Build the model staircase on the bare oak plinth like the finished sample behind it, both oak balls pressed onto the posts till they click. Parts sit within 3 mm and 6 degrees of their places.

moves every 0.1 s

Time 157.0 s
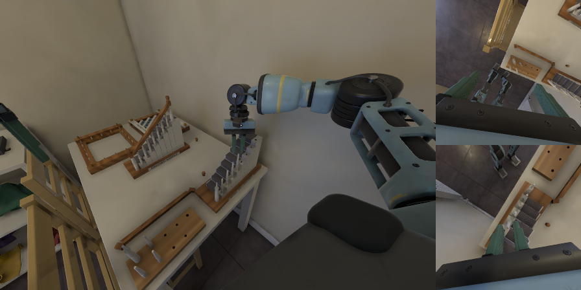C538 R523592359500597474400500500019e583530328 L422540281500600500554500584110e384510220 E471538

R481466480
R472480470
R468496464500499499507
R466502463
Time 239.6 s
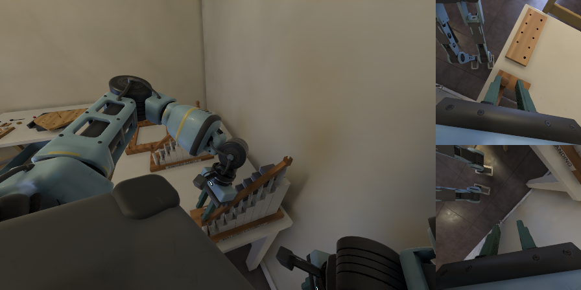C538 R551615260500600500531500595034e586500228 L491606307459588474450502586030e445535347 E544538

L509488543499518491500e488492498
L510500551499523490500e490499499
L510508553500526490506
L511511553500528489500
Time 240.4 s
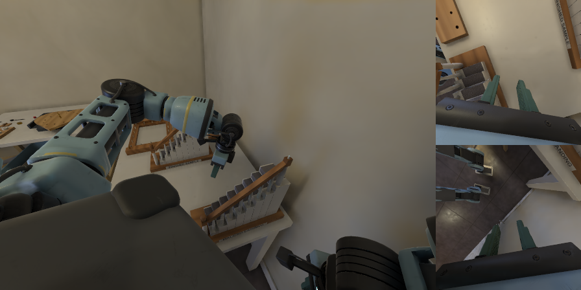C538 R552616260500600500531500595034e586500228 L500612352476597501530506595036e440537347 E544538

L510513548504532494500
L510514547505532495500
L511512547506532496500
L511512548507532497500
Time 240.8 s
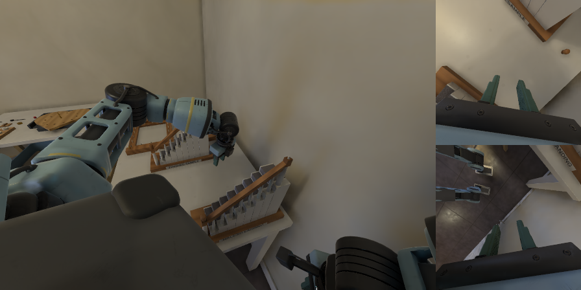C538 R552616260500600500531500595034e586500228 L504618372487598517571497570036e440540347 E544538

L512512548508532499500e506504501
L512512549508532500500e510505502
L512513550509532501500e511508502
L512513551510531502500e512509501
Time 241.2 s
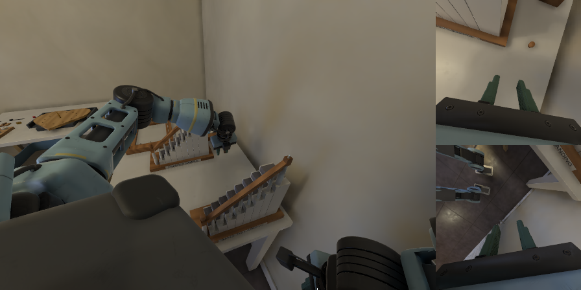C538 R551615260500600500531500595034e586500228 L508622394498594533595492529036e444541348 E544538

L512514551510529502500e515511501
L512516550510527503500e520514501
L510518546509523504500
L510517540508519503500
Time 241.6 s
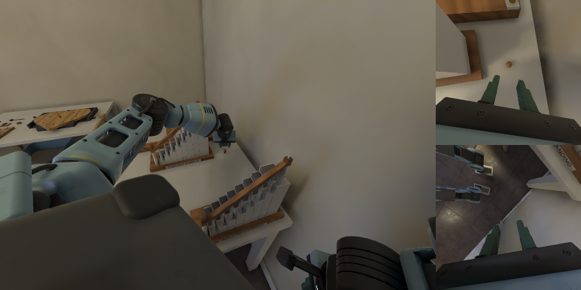C538 R551615260500600500531500595034e586500228 L513629415507589544600497491036e452548348 E544538

L508519530507514502500
L506518520505510501500
L504515510503506501500
L502508504
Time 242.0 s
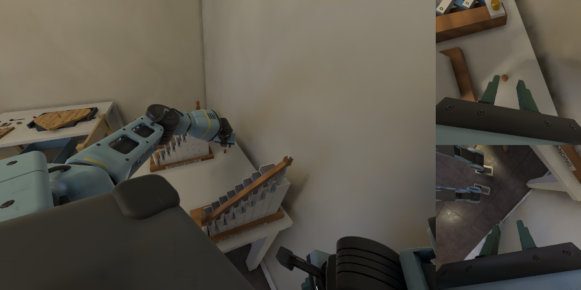C538 R551615260500600500531500595034e586500228 L515635423511587548598500478036e459555347 E544538

hold
hold
L501500499
L500505501
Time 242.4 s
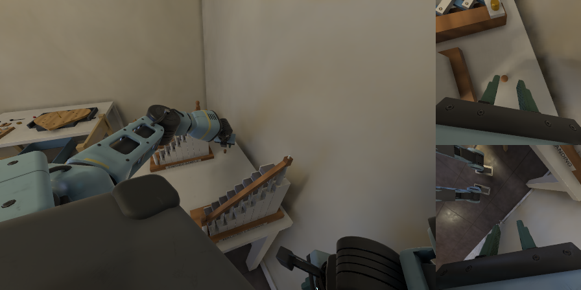C538 R551615260500600500531500595034e586500228 L515635423511587549598500478036e459555347 E544538

L498514505
L497522506
L498524505
L500521503
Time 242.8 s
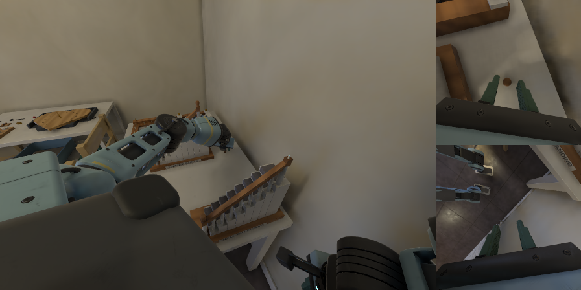C538 R551615260500600500531500595034e586500228 L514645425511587548598500478036e464562345 E544538

L501516502
L501510501
hold
hold
L499500500500500500464
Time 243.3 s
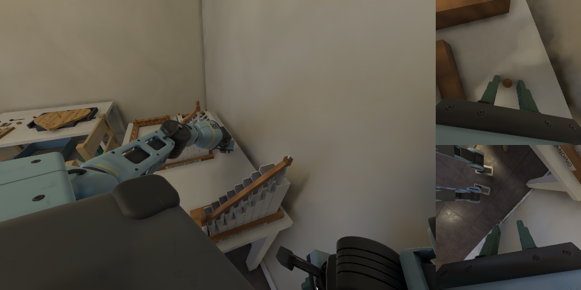C538 R551615260500600500531500595034e586500228 L514648425511587549598500478036e467566343 E544538

hold
hold
hold
hold
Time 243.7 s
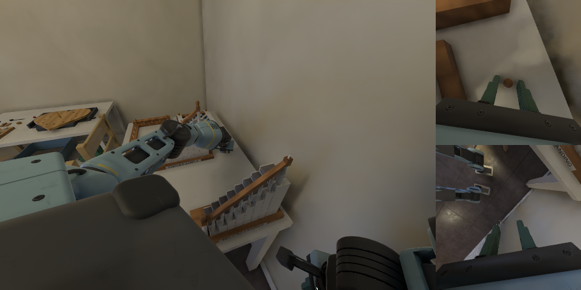C538 R551615260500600500531500595034e586500228 L514648425511587549598500478034e466566343 E544538

hold
hold
hold
hold
hold
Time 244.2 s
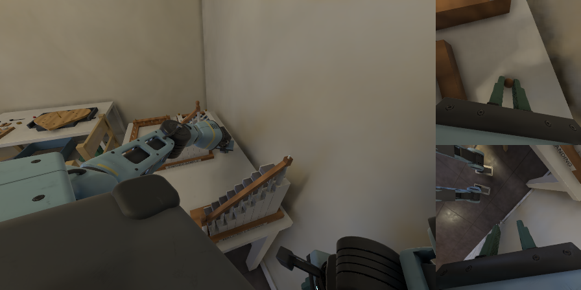C538 R551615260500600500531500595034e586500228 L514648425511587549598500478017e466566343 E544538

L501489498
L503478495
L506468486
L508465477
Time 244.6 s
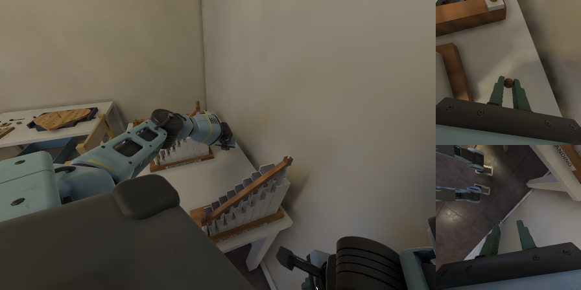C538 R551615260500600500531500595034e586500228 L516638421511586549598500478017e461558346 E544538

L511463470
L513464465500499501500
L514465463e489471501
L515466462e492474500
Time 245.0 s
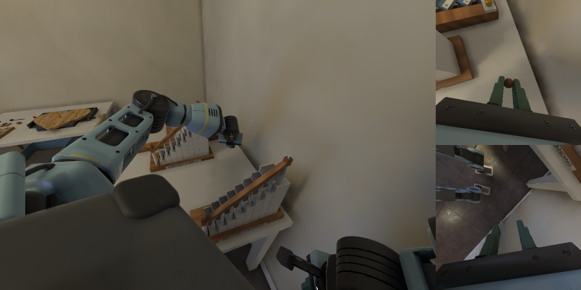C538 R551615260500600500531500595034e586500228 L522622406510586549598500479017e454545348 E544538

L515467461e493478499
L515468461e496479498
L515467461
L516468460
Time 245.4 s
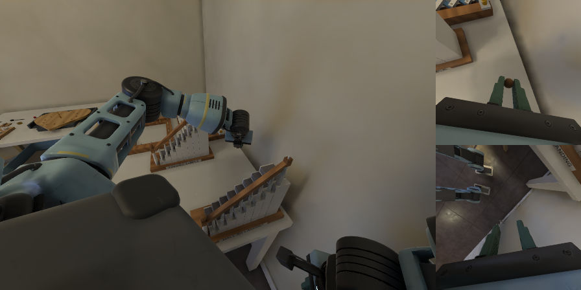C538 R552616260500600500531500595034e586500228 L527610391511586549598500479017e452536347 E544538

L516469461
L515468461
L515467461
L515468461
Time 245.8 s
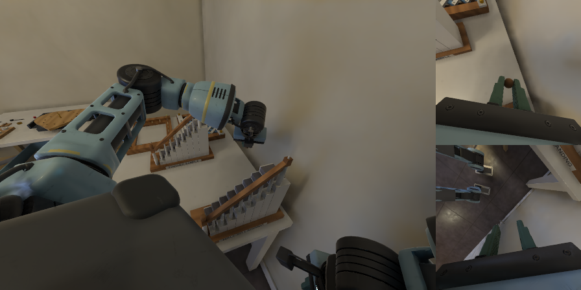C538 R552616260500600500531500595034e586500228 L535594371511586549598500479017e454529346 E544538

L515468462500500501500e516478493
L515468461
L515468461
L515469461
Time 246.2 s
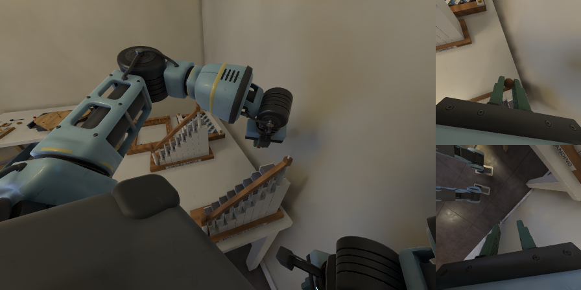C538 R551616260500600500531500595034e586500228 L541581356510586549598501479017e461519343 E544538

L515468461
L515469461
L515470462500499500500
L515472463e523479483
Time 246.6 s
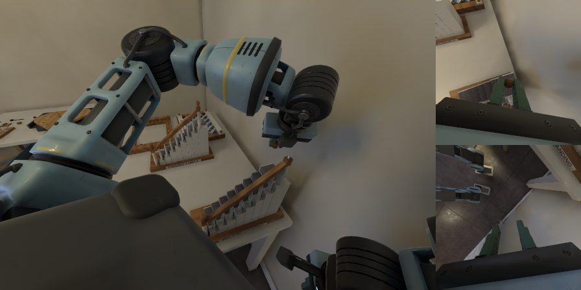C538 R551616260500600500531500595034e586500228 L547568339510586549598501480017e470511337 E544538

L514478466
L511485470
L508496479
L505505487
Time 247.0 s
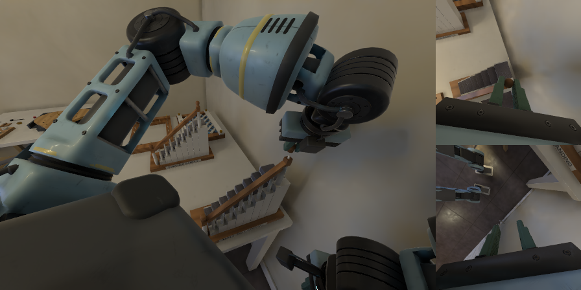C538 R551615260500600500531500595034e586500228 L552561325510586549598501480017e478505332 E544538

L503506494
hold
hold
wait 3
L500501501
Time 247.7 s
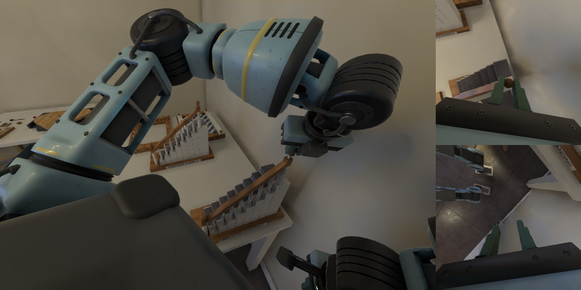C538 R551615260500600500531500595034e586500228 L553562324510586549598500480017e479506331 E544538

hold
hold
hold
L498500501
L497500501
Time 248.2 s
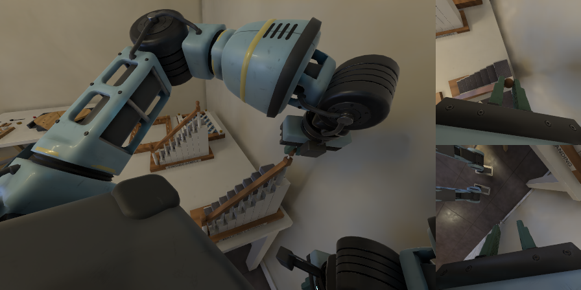C538 R551615260500600500531500595034e586500228 L552562325510586549598500480017e479506331 E544538

hold
L500501500
L500502500
L500503500
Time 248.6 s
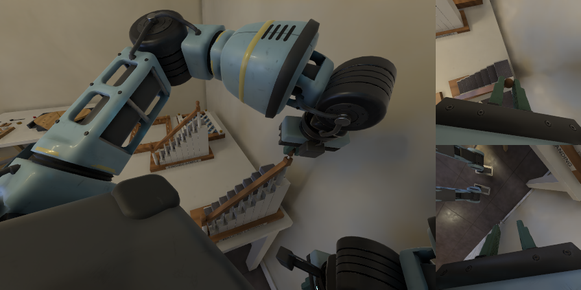C538 R551615260500600500531500595034e586500228 L552563325510586549598500480017e479506332 E544538

L500504500
L500504500
L500503500
L500502500
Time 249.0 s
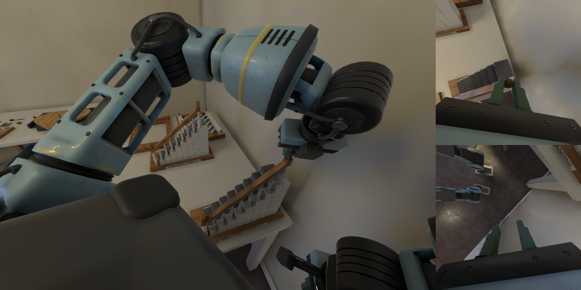C538 R551615260500600500531500595034e586500228 L552564325510586549598500480017e479507332 E544538

hold
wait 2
L500501500
L500502500
L500503500
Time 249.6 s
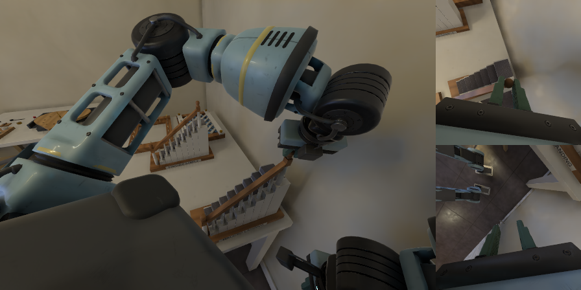C538 R551615260500600500531500595034e586500228 L552565325510586549598500480017e479507332 E544538

hold
L500501500
hold
L500501500
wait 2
L500502500
L500503501
L500504501
